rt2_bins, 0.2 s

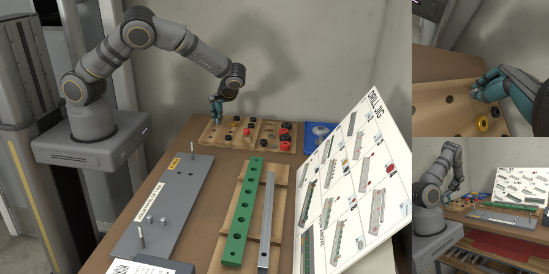R 412 223 35, 0 0 -100, -62 79 0, 4, tips 11 30 105, 21 47 106, 5 47 105. Base. Camera 666 -793 534, -25 84 -48, 96 26 -4

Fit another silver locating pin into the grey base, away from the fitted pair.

0 128 127 139 128 128 127 254 128 127 128 128 128 128 128 127 128 128 128 128
